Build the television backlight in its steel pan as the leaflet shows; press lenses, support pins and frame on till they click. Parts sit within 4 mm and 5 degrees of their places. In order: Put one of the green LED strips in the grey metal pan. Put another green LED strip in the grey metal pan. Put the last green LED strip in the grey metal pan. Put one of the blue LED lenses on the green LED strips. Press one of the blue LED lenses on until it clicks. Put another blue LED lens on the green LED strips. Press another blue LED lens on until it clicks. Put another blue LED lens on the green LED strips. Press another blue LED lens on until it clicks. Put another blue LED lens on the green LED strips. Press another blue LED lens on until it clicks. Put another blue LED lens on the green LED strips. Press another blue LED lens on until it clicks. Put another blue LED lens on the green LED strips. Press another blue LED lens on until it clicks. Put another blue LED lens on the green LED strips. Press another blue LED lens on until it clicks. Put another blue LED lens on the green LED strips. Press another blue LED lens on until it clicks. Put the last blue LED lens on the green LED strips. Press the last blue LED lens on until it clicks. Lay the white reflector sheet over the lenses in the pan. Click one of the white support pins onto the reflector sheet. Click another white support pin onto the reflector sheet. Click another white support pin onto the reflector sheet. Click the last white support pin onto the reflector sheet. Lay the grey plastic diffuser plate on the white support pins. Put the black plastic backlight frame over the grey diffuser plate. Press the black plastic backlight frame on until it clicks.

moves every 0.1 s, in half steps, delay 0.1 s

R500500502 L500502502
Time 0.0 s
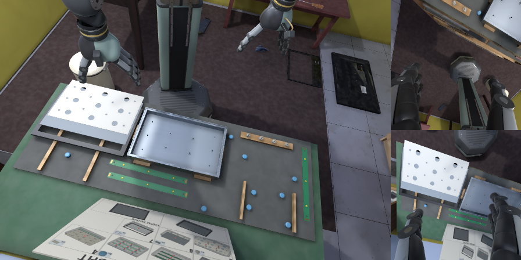C561 R453622358500600500599500516126t500425645i523574647m500574647r477574647e404536411 L570620402500600500401500484126t500576645i523426647m500426647r477426647e622529452

B503501497
B510503489
B521505478
B531507467
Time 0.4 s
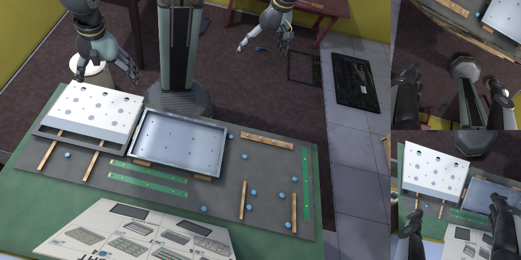C561 R451622357500600500599500514126t500425645i523574647m500574647r477574647e404536411 L569620398500600500401500486126t500576645i523426647m500426647r477426647e622529448

B539509458
R500506496 B544510452
B548510449
B550510447
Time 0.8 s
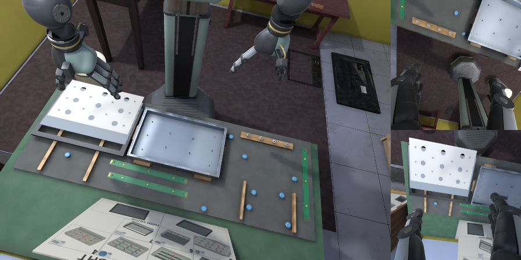C561 R439623347500600501600500501126t500425645i523574647m500574647r477574647e400536408 L561621372500600501400500499126t500576645i523426647m500426647r477426647e620529419

B548510447
B545510450
B540509457
B533507465
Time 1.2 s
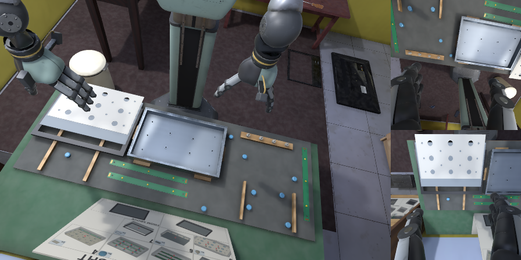C561 R423623339500600500599500485126t500425645i523574647m500574647r477574647e393536405 L547620345500600501401500515126t500576645i523426647m500426647r477426647e613529381

B524505474
B514504484
hold
hold
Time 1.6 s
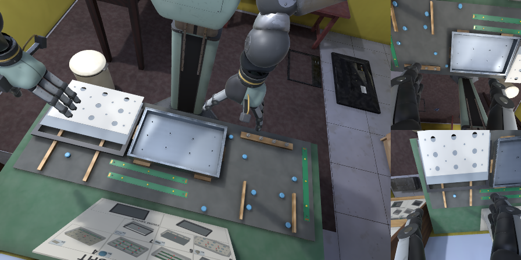C561 R415623336501600500598500478126t500425645i523574647m500574647r477574647e389536405 L540620333500600501402500522126t500576645i523426647m500426647r477426647e607529362

hold
hold
hold
hold
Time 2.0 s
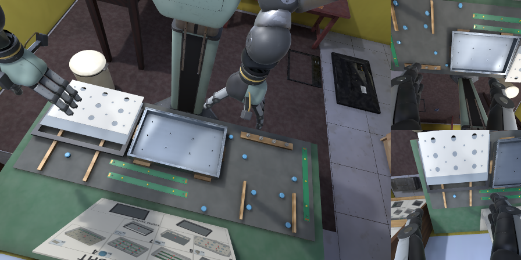C561 R416622337500600500598500479126t500425645i523574647m500574647r477574647e390536404 L540620334500600500402500521126t500576645i523426647m500426647r477426647e607529362

hold
hold
hold
hold
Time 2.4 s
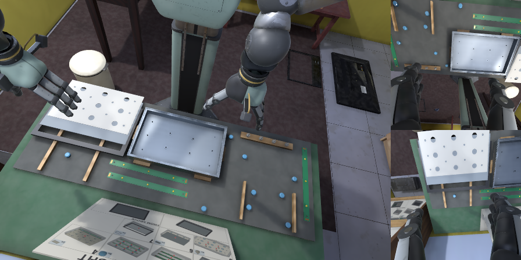C561 R416622337500600500598500479126t500425645i523574647m500574647r477574647e390536404 L540620334500600500402500522126t500576645i523426647m500426647r477426647e607529362

R495500502
R489498505
R484494509 L501502502
R477492513498502501500
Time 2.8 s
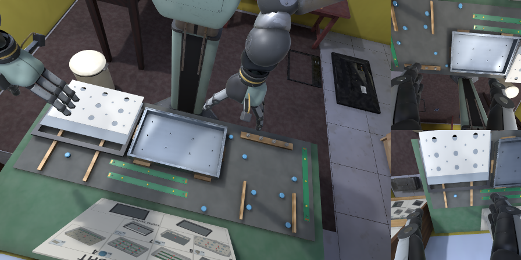C561 R414622337500600500598500479126t500425645i523574647m500574647r477574647e389536405 L540620334500600500402500521126t500576645i523426647m500426647r477426647e607529362

R472490515e494490520
R466488517497502499500e492488526
R463488521497504499500e489490529
R459488525e488494532
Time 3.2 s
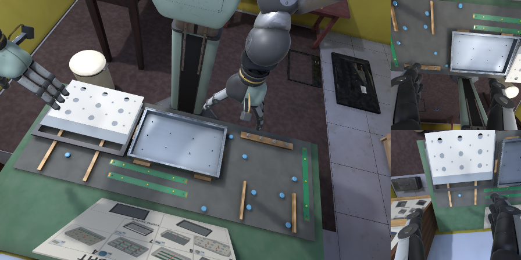C561 R407619340501600499597499477126t500425645i523574647m500574647r477574647e387534410 L540620334500600500402500522126t500576645i523426647m500426647r477426647e607529362

R456486529497502499500e486494537
R455486531497502497500e484496542
R453488537497502497500e484498547
R453490541497502497500e483500549
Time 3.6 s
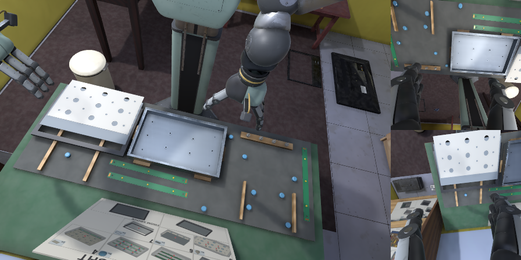C561 R396616347503600496597496475126t500425645i523574647m500574647r477574647e382534423 L540620334500600500402500521126t500576645i523426647m500426647r477426647e607529362

R455492542496502495500e482504552
R459496545496502491500e483508554
R462502548496502491500e481516555
R469506547495500489500e481520555
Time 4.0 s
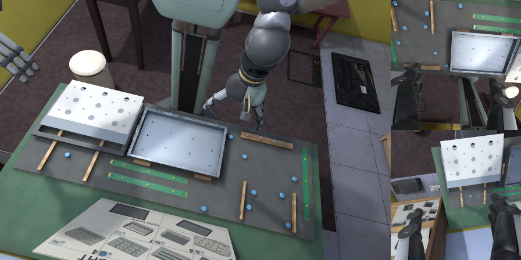C561 R388615355508599493596490474126t500425645i523574647m500574647r477574647e378535433 L540620334500600500402500521126t500576645i523426647m500426647r477426647e607529361

R475510546494496487500e483524554
R483516545493494485500e482532552
R493520543493494484500e483538549
R502526539492492482500e482544548
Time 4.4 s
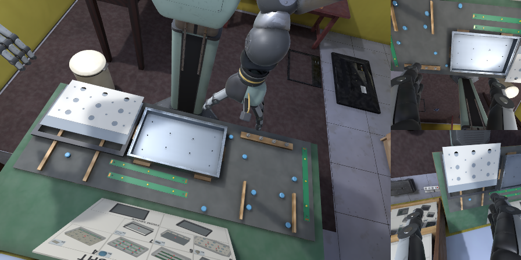C561 R383618365519597488595479478126t500425645i523574647m500574647r477574647e374542446 L540620334500600500402500521126t500576645i523426647m500426647r477426647e607529361

R513530534491488480500e484548542
R525532526490486478500e485554535
R535534519488484479500e486562528
R541538512488482479500e487564519
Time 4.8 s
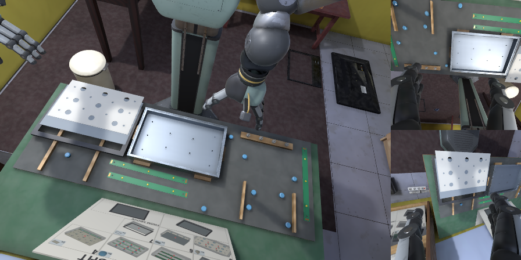C561 R388625371537591483592461491126t500425645i523574647m500574647r477574647e369558458 L540620334500600500402500521126t500576645i523426647m500426647r477426647e607529361

R542540505486484480500e491562513
R542544496486486480500e493566503
R543548487487486482500e493568490
R546550481489486485500
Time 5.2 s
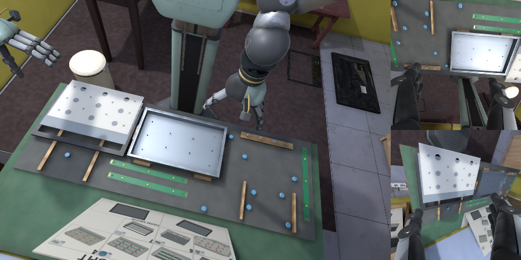C561 R396633370551583479585448505126t500425645i523574647m500574647r477574647e367569460 L540620334500600500402500521126t500576645i523426647m500426647r477426647e607529361

R554548474490486487500e496568471
R563546469490482487500e500568461
R569538464489480490500e502562451
R576536464488478492500e503554444
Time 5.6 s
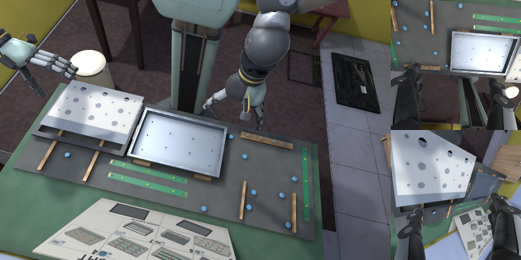C561 R410644362563575481577440522126t500425645i523574647m500574647r477574647e367587451 L540620334500600500402500522126t500576645i523426647m500426647r477426647e607529361

R578532463489476494500e505540438
R582526463489474496500e507532429
R583520465488474499500e510524430
R582518467487472501500e513516426
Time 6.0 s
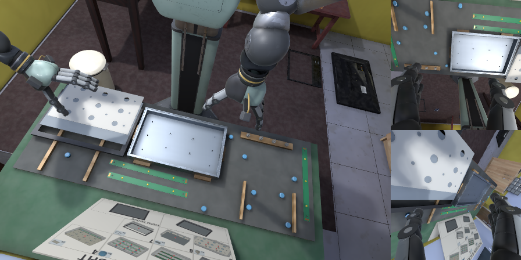C561 R428650354569572488569441542126t500425645i523574647m500574647r477574647e368594437 L540620334500600500402500522126t500576645i523426647m500426647r477426647e607529361

R579516471489470505500e516506425
R575514473488470508500e518498419
R570512475489470509500e520486423
R561510479490470511500e523478424
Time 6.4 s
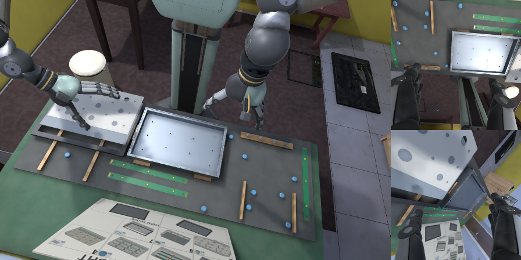C561 R442652348567574497561447559126t500425645i523574647m500574647r477574647e371595424 L540620334500600500402500522126t500576645i523426647m500426647r477426647e607529361

R554508482490472516500e524472428
R546508486489472518500e526466431
R534508487489472518500e527460438
R525508487491474519500e530452440
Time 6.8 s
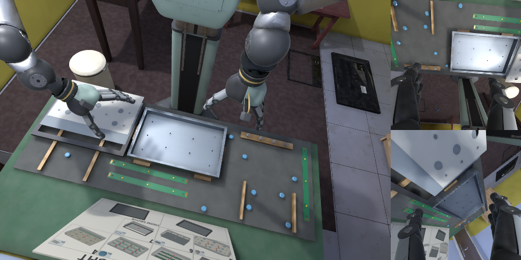C561 R454655344557582505550461577126t500425645i523574647m500574647r477574647e377587405 L540620334500600500402500522126t500576645i523426647m500426647r477426647e607529361

R516508486490476522500e529448443
R508506488490478522500e529450452
R500504489490478522500e529448458
R492502486490480522500e529446463
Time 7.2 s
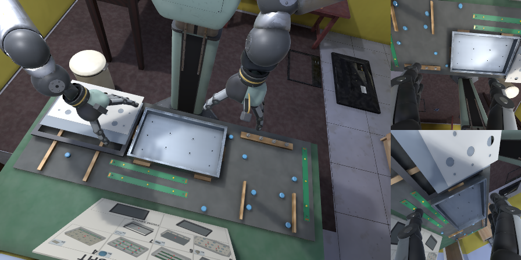C561 R455656341543590508542472587126t500425645i523574647m500574647r477574647e382579397 L540620334500600500402500522126t500576645i523426647m500426647r477426647e607529362

R485502487492482521500e530448469
R481500487493484523500e531448471
R478496486493486523500e529448476
R476492485492488521500e527450481
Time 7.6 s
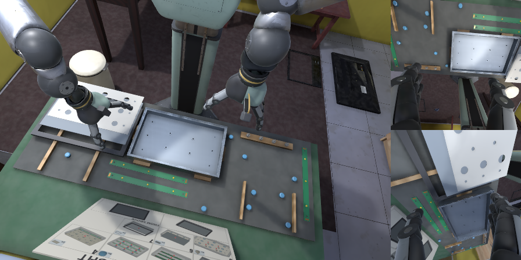C561 R451656337526596507533484593126t500425645i523574647m500574647r477574647e388567390 L540620334500600500402500521126t500576645i523426647m500426647r477426647e607529362

R472494486493490519500e528460483
R472492486493492519500e525460487
R473492488495492518500e524462489
R476490491496492515500e521464493
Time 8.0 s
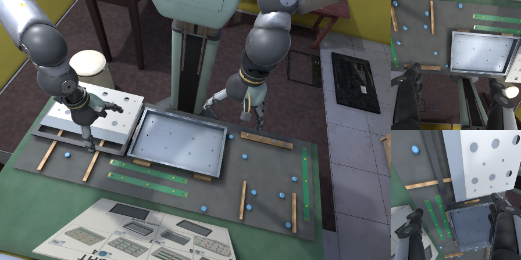C561 R444654333511599503527494596126t500425645i523574647m500574647r477574647e394555387 L540620334500600500402500521126t500576645i523426647m500426647r477426647e607529362

R479490492495494513500e519472494
R481492493496496511500e517476494
R482494495498496510500e514480496
R487494495499498507500e511486495
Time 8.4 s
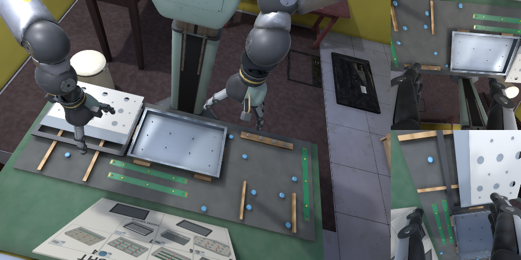C561 R439652331502600501523499597126t500425645i523574647m500574647r477574647e397550386 L540620334500600500402500522126t500576645i523426647m500426647r477426647e607529362

R492496497498498505500e507492497
Re504496498
hold
hold
hold
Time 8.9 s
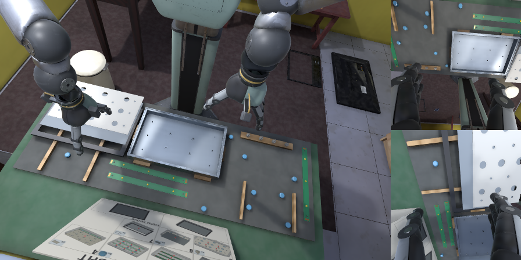C561 R438651331500600500523500597126t500425645i523574647m500574647r477574647e398549386 L540620334500600500402500522126t500576645i523426647m500426647r477426647e607529362

hold
hold
R500502504
hold
R500502504
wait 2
R520510486t500501500i500499500m500499500r500499500 L523502498t500498500i500502500m500502500r500502500
R542520466t500505500i500495500m500495500r500495500 L548502494t500495500i500505500m500505500r500505500
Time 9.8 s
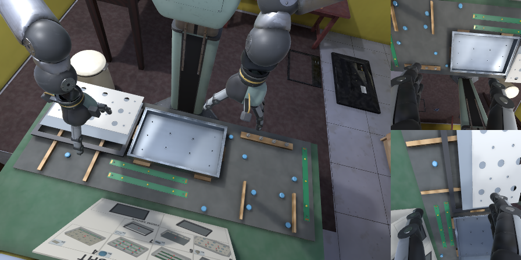C561 R438652331500600500523500597126t500425645i523574647m500574647r477574647e399550385 L541620334500600500402500522126t500576645i523426647m500426647r477426647e608529362

R561526451t500508500i500492500m500492500r500492500 L571502488t500492500i500508500m500508500r500508500
R570530442t500510500i500490500m500490500r500490500 L585502484t500490500i500509500m500509500r500509500
R575532438t500510500i500490500m500490500r500490500 L591502483t500490500i500510500m500510500r500510500
R574532440t500508500i500490500m500490500r500490500 L587502485t500491500i500511500m500511500r500511500e548516533
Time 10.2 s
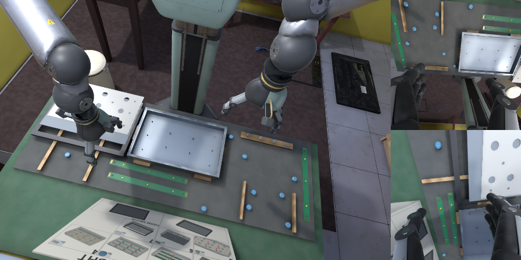C561 R451658319500600501523499597112t500434646i523564647m500564647r477564647e414555372 L556620330499600500402499521112t500566645i523436647m500436647r477436647e621534368

R572534441t500507499i500490499m500490499r500490499 L586500486t500493500i500511500m500511500r500511500
R570534440497502499500t500506499i500489499m500489499r500489499 L580500488t500494500i500511500m500511500r500511500
R565536444t500506500i500489500m500489500r500489500 L566502490t500494500i500511500m500511500r500511500
R554540454t500507499i500489500m500489500r500489500 L550502493t500493500i500511500m500511500r500511500
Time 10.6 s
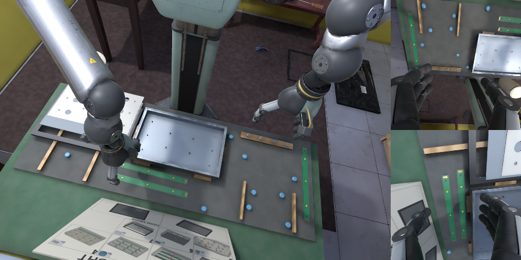C561 R467665305500600500523500597091t500442645i523551646m500551646r477551646e434564363 L575620327499600500402499521091t500558646i523449647m500449647r477449647e631539375

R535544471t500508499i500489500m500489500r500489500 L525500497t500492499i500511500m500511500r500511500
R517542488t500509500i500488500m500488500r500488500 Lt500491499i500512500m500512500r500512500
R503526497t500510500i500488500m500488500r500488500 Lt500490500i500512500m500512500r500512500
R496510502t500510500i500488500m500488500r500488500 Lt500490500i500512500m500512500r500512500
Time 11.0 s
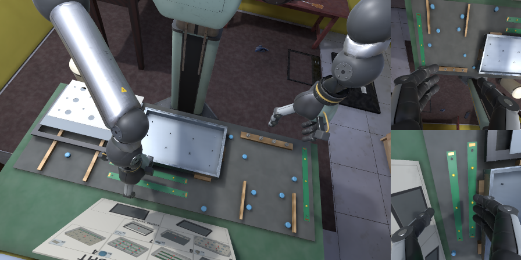C561 R475673299500600500523500597073t500449645i523539646m500539646r477539646e442570361 L580620325499600500402499521072t500551645i523461647m500461647r477461647e632540376

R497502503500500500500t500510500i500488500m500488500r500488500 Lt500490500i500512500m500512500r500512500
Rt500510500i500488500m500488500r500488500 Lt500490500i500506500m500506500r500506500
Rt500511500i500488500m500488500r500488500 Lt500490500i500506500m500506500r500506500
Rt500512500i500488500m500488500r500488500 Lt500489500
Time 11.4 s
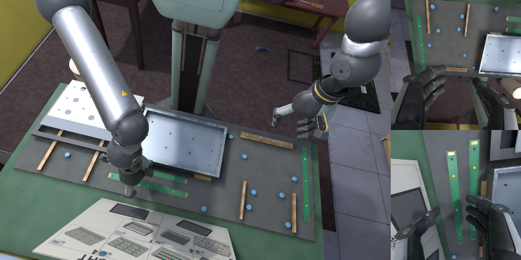C561 R474674299500600500523500597048t500460645i523525647m500525647r477525647e443571361 L580620325500600500402500521048t500540645i523474647m500474647r477474647e632540376

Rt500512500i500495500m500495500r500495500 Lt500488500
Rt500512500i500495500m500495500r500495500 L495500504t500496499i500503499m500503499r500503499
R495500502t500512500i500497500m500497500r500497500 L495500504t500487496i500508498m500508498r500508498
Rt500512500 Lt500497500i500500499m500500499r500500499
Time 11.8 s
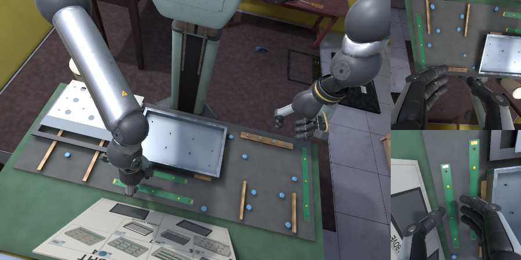C561 R474674299500600500523500597023t500474645i523515647m500515647r477515647e442571361 L579620326500600500402500521033t500529645i523478647m500478647r477478647e632540376

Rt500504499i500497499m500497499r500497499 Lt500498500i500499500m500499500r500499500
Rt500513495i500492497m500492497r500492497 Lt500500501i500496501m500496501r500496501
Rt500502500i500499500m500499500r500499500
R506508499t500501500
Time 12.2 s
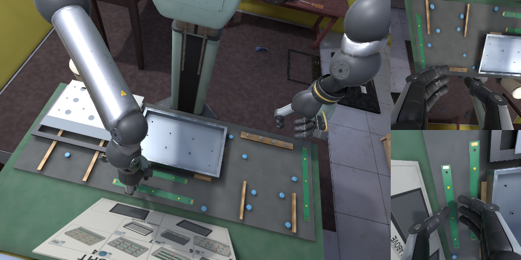C561 R474674299500600500523500597007t500485643i523510645m500510645r477510645e442571361 L579620326500600500402500521029t500525644i523478646m500478646r477478646e632540376

R518522487t500508497i500497499m500497499r500497499
R526534480500498500500t500499501i500502501m500502501r500502501
R530536478t500500501i500501500m500501500r500501500
R522532486i500504501m500504501r500504501
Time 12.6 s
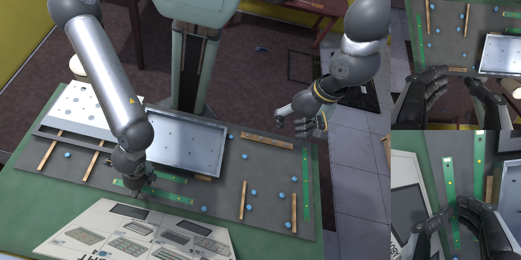C561 R477678296500600500523500597003t500488642i523509645m500509645r477509645e449576360 L579620326500600500402500521029t500524644i523477647m500477647r477477647e632540376

R509526496498500501500
R499518503t500499501
R495510504
hold
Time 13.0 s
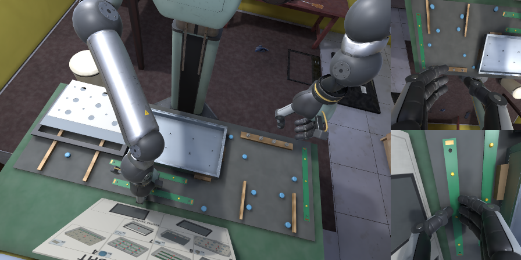C561 R481683294500600500522500597009t500486644i523513646m500513646r477513646e456581360 L579620326500600500402500521029t500524644i523477647m500477647r477477647e632540376

L498502501
Rt500499501
R495506504t500502501i500497501m500497501r500497501
R495502504t500504500i500496500m500496500r500496500
R495500504t500504500i500495500m500495500r500495500
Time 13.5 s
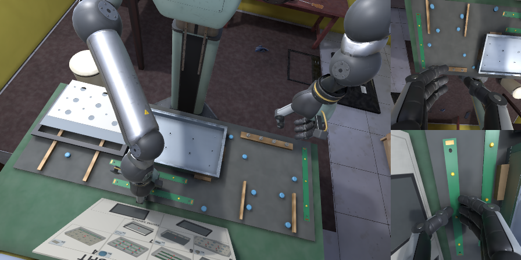C561 R481683294500600500522500597009t500486645i523513646m500513646r477513647e456581360 L579620326500600500402500521029t500524644i523477647m500477647r477477647e632540376

Rt500505500i500494500m500494500r500494500
Rt500504500i500495500m500495500r500495500
Rt500501500i500499500m500499500r500497500
Rt500506497i500497498m500497498r500497498
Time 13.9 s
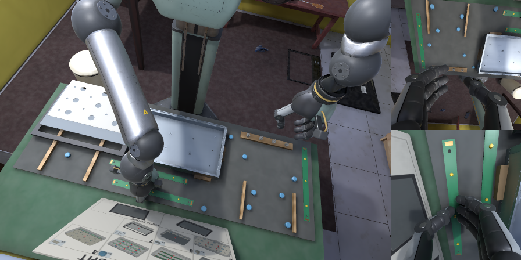C561 R480682294500600500522500597002t500489646i523509647m500508647r477508647e456581360 L579620326500600500402500521029t500524644i523477647m500477647r477477647e632540376

Rt500512494i500494497m500494497r500494497
Rt500516492i500492496m500492496r500492496
R497490503t500516492
R497468503
R501442508
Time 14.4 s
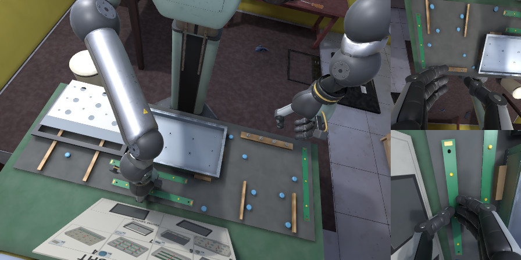C561 R480681294500600500522500597002t500489645i523509647m500509647r477508647e455580360 L579620326500600500402500521029t500524644i523477647m500477647r477477647e632540376

R509422520
R516432541496500502500e456448505
R530462566490500502500e435466507
R540486583486498502500
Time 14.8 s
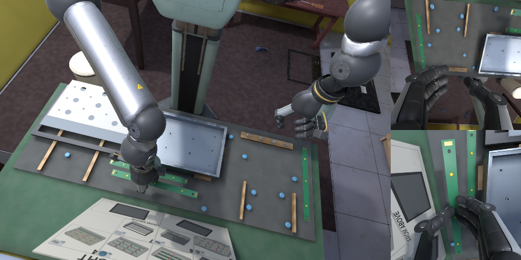C561 R483667300499600497522503597002t500489645i523509647m500509647r477508647e448569360 L579620326500600500402499521029t500524644i523477647m500477647r477477647e632540376

R547496591485498500500
R547506591487498501500
R541518582487500501500
R533530564489500500500
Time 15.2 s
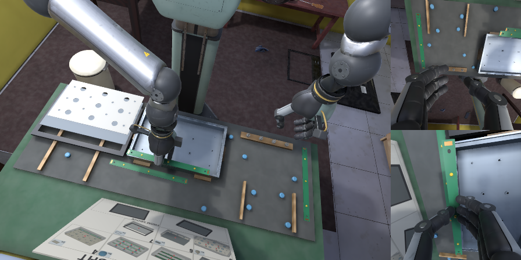C561 R494668320497599485521516596002t500489645i523509647m500509647r477508647e437567362 L579620326500600500402500521029t500524644i523477647m500477647r477477647e632540376

R516540536
R505540515
R500522504
R499506503
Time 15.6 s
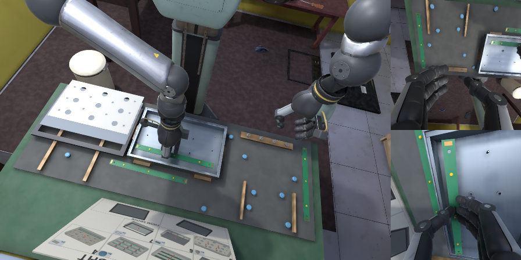C561 R497674325497598483521517596002t500489645i523509647m500509647r477508647e437570362 L579620326500600500402500521029t500524644i523477647m500477647r477477647e632540376

hold
hold
hold
hold
hold
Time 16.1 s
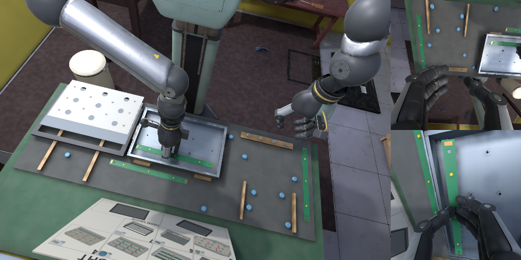C561 R497674325497598483521517596002t500489645i523509647m500509647r477508647e438571362 L579620326500600500402500521029t500524644i523477647m500477647r477477647e632540376

hold
R504512505500498500500
R508522507503496501500
R505524506
R500520504
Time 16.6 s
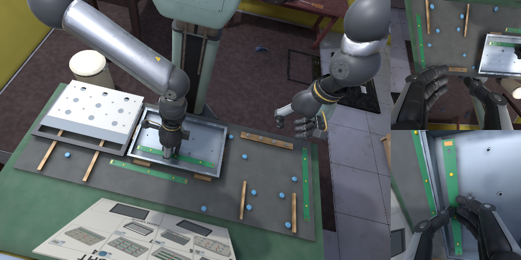C561 R498677325497599484520517597002t500489645i523509647m500509647r477508647e439572361 L579620326500600500402500521029t500524644i523477647m500477647r477477647e632540376

R497518503
R499514503
R499508503
R499504503
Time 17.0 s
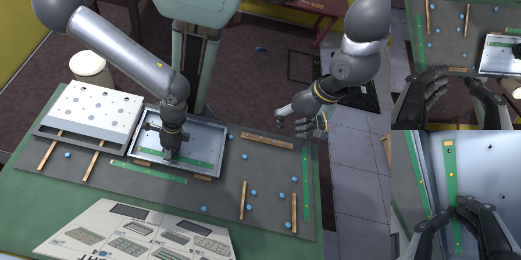C561 R498680325497599484519516597002t500489645i523509647m500509647r477509647e440575361 L579620326500600500402500521029t500524644i523477647m500477647r477477647e632540376

hold
hold
Rt500511494i500496498m500496498r500496498
Rt500492500i500513501m500514501r500514501
R499500503t500471501i500532501m500532501r500532501
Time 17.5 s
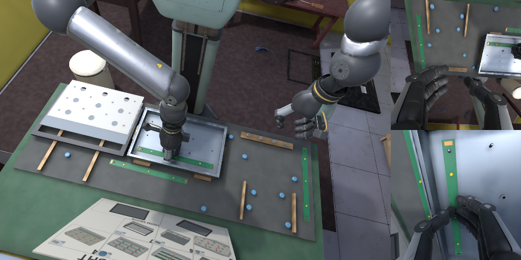C561 R498681325497599484519516597002t500489645i523509647m500509647r477509647e440575361 L579620326500600500402500521029t500524644i523477647m500477647r477477647e632540376

Rt500463501i500539500m500539500r500539500
Rt500466500i500535499m500535499r500535499
Rt500474499i500531499m500528497r500527497
Rt500475498i500520498m500521497r500520497
